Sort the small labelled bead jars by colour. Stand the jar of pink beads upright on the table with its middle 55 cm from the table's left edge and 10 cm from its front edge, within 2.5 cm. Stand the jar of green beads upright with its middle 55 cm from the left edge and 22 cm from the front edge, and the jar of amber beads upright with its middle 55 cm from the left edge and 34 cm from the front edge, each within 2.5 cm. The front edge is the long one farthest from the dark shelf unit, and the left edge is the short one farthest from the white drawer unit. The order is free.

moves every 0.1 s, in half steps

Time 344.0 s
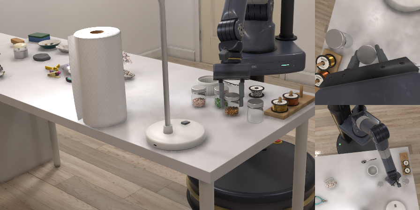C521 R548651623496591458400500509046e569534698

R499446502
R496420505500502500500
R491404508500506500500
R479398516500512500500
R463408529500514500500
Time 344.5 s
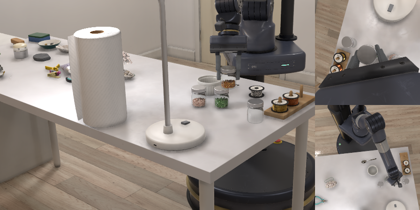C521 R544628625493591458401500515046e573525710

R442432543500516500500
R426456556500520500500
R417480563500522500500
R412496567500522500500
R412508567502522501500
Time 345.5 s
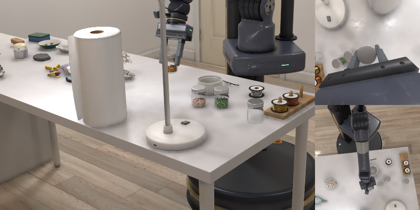C521 R499627660478591465416500554046e561521725

R416534565500522500500
R420538563500520500500
R423540560500518503500
R427544558500516503500
R439546550502514501500
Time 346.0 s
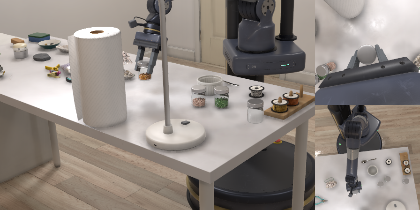C521 R478638676471591469427500568046e548527727

R449546541500512500500
R467544527
R480542517502502501500
R492534509502502501500
R499526504
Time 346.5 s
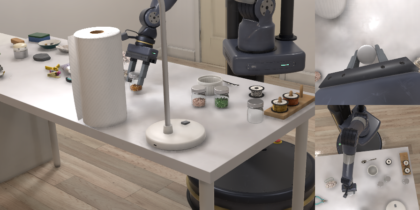C521 R471650682470591471430500571046e538534726

R502518501
R503510500
hold
hold
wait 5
R501500498500500500528
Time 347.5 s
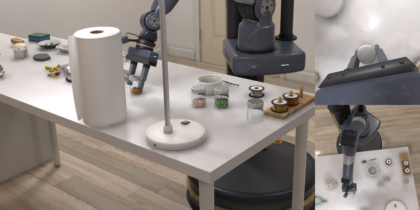C521 R471652681470591471430500571046e537535725

R501498498
hold
hold
hold
hold
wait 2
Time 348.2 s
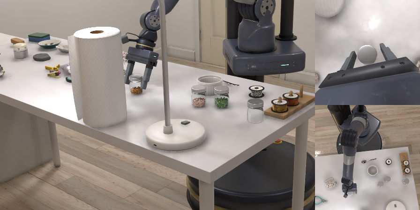C521 R471652681470591471430500571074e537535725

R509480508
R517458514
R528438513500498500500
R543432508
R564446489500492500500
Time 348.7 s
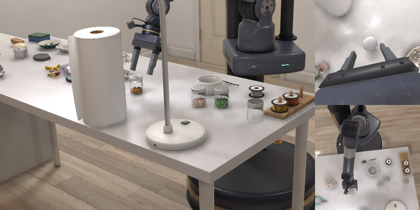C521 R479638683470591470429500570074e546527730

R581462469500486500500
R591476454501480498500
R597486448501476498500
R596492445501472498500
R595494444501472498488
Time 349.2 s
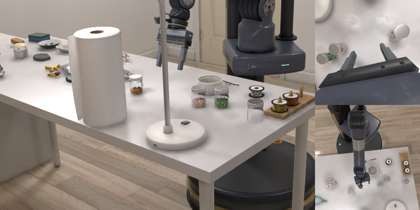C521 R504634670478591466415499553074e560520729

R596498443501472498500
R593500443501472498500
R593502443500472497500
R595502441498472499500
R590504443500478500500
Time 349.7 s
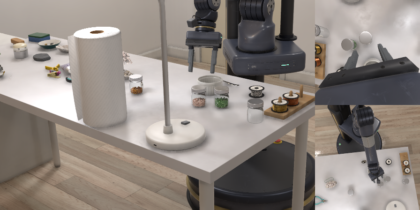C521 R530634655487592462405499530062e569519725

R585506443501482498500
R566510454500488497500
R543512468498494499500
R520510483
R507508495
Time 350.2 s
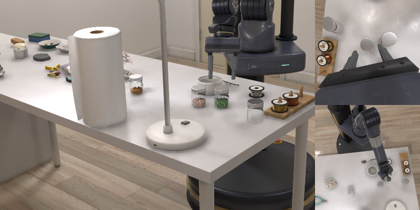C521 R543637645490592462403499523062e573520719

R500504500
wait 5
R499498502
hold
hold
hold
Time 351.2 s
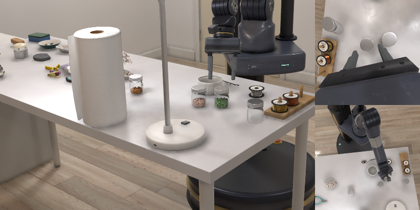C521 R543637645491592461403500523062e573521718

R498520493
R497540485500498500500
R497552479
R497552479
R496544483
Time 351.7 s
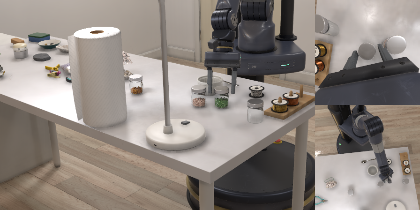C521 R542649641491592461402500522062e569526709

R496530489
R497514495
hold
R502498501
R502498501500500500473
hold
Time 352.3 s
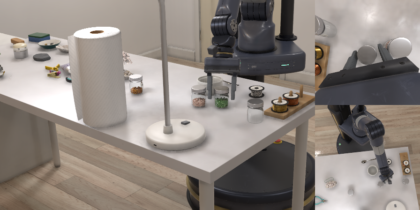C521 R541652639491592461402500522060e567529706

hold
hold
hold
hold
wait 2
R499474502
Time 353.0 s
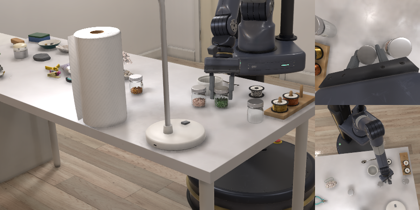C521 R541651639491592462402500522048e567529706

R497446503
R494418508498504499500
R487406518498508499500
R470416538500512500500
R454434558502516501500
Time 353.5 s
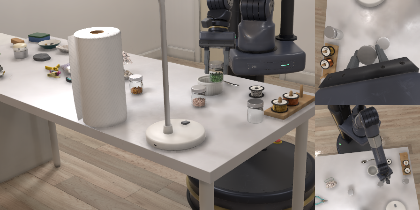C521 R536630646489592462404500529048e572520720

R441460573500520500500
R434482583500522500500
R429500589500522500500
R428510591502524501500
R429518589502526501500
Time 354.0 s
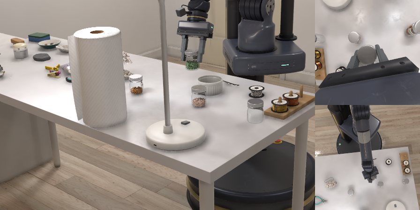C521 R518628668481592465413500549048e571516733

R431522588502526501500
R431526591502524501500
R433532588500524500500
R434536583500522500500
R437540580502518501500
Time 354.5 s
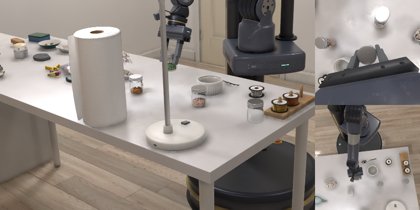C521 R500636692474592469425501566048e562517737

R446544570502516501500
R456548557502512501500
R472548539502506501500
R485546524502504501500
R492538512
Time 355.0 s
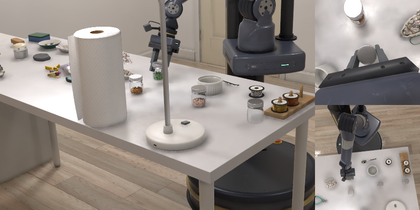C521 R491648703471592472431500572048e549523737

R499528504
R502518501
R500508500
hold
hold
R501502498500500500527
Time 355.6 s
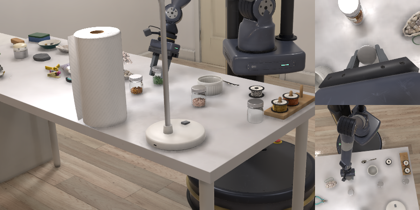C521 R491652704471592472431500572048e546525736

R501500498
hold
hold
hold
hold
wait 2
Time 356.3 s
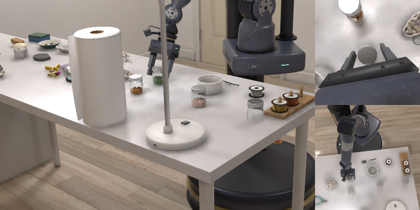C521 R491652703471592472431500572075e546525736

R508478506
R514456512
R522440511
R531434500500498500500
R540444471500492500500
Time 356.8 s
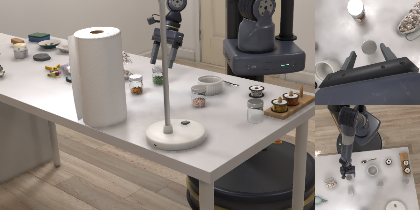C521 R496640705471592472430500572075e558518741

R548460441501486498500
R552476418501480498500
R552486408500474500500
R552494402498470499500
R553498401500470497500
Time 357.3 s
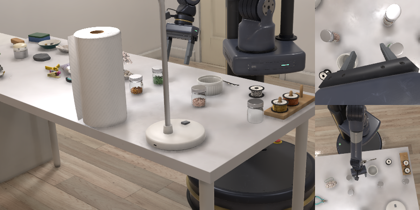C521 R509634684477592468417499556075e566516736

R551500399500470497500
R550502401500470500500
R548506404500474500500
R544508408498478499500
R532510428498486499500
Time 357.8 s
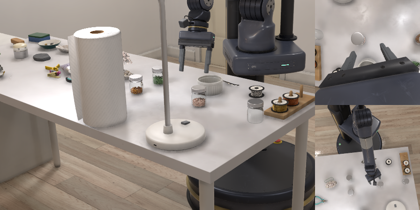C521 R522635657486592464406499534075e566520724

R523514448498494499500
R511512475
R502506491
R500502500
hold
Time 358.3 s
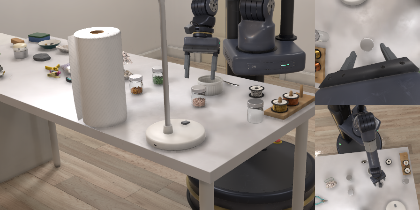C521 R525637650488592464405500531075e566522719

hold
hold
R498520493
R497540485
R495552478500498500500
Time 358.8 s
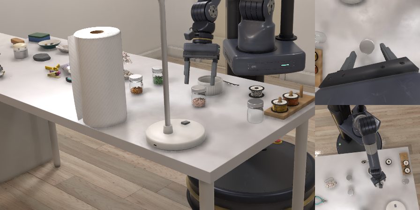C521 R525643648488592463405500531075e564524716

R493552478
R493544484
R498530490
R500514494
hold
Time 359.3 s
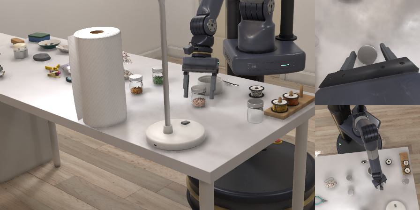C521 R524652644488592463405500531075e559531708

hold
R499498502500500500461
hold
hold
R502500501
hold
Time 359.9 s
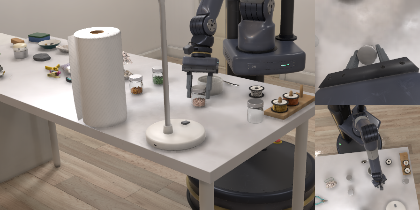C521 R523652644488592463405500531048e559531708

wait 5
R502500501
hold
hold
hold
R500478503
R500454506
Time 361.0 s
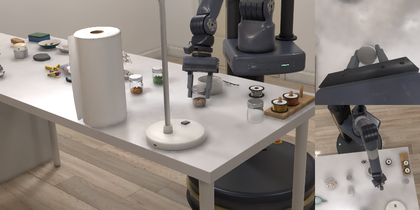C521 R524650644488592463405500531047e560530709

R497436521500502500500
R493434542500506500500
R489444569500510500500
R488460592500514500500
R486476603500516500500
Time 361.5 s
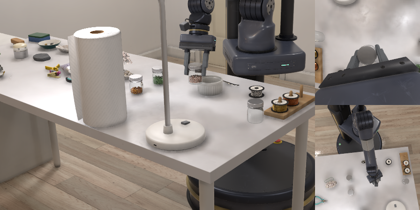C521 R522635659486592464407500537047e566520724

R483486606500518500500
R482494605502522501500
R483498606502524501500
R485502608500522500500
R482504608500522500500
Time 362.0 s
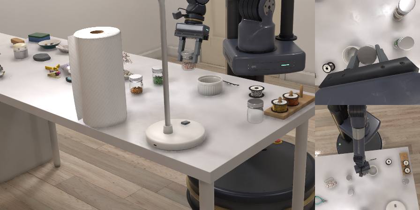C521 R517634688479592467416501555047e571514740

R483508606503522500500
R483514606503520500500
R484522602502518501500
R485528598502518501500
R487536583503514500500
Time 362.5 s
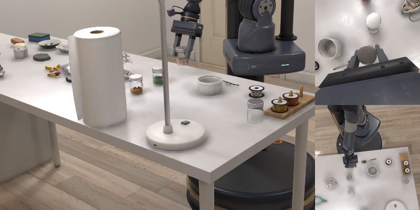C521 R513638716473592471428500569047e571513748

R491544563503510500500
R493548539500506500500
R496546520
R499538507
R500528503
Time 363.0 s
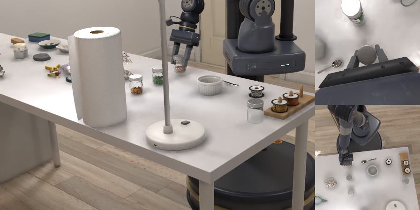C521 R511650725472592473431501573047e557517748

R502516501
R502508501
hold
R500502500
hold
hold
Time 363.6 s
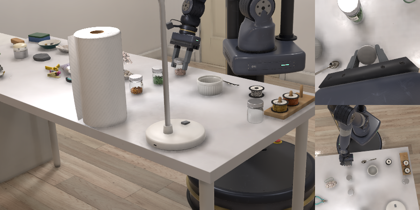C521 R511652726472592473431500573047e555518747

R500500500
hold
hold
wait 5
R500500500500500500527
hold
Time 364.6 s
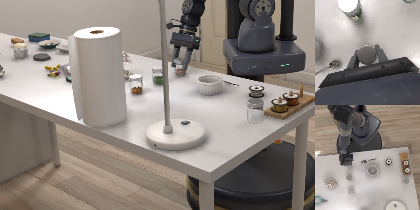C521 R511652726472592473431500573049e555518747

hold
hold
R501500498
hold
hold
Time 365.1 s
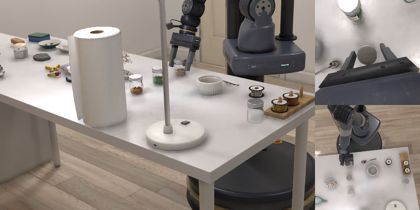C521 R512652726472592473431500573074e555518747

hold
R505482504
R511460509
R518434516
R522418521
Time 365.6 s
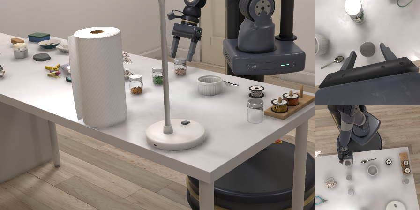C521 R514641728472592473431500572074e566514751

R525412524
R523416522
R517430517
R509452511
R505476504
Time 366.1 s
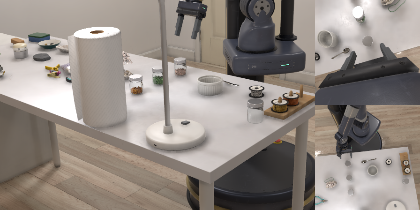C521 R519623733472592473431500573074e595511756

hold
hold
hold
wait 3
R498498499
hold
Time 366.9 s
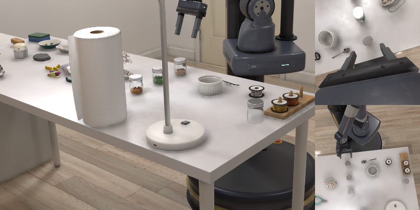C521 R519623733472592473431500573074e596511756

R498500499
hold
hold
hold
hold
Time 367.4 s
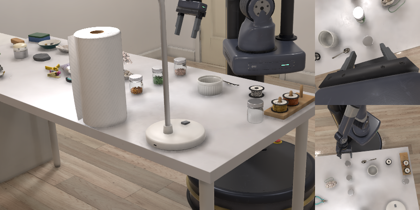C521 R519623733472592473431500573074e596511756

hold
hold
hold
hold
hold
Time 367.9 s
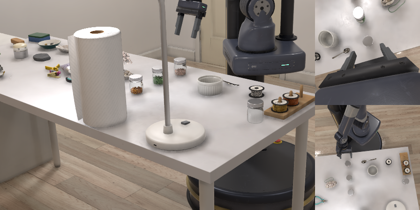C521 R519623733472592473431500573074e596511756

done
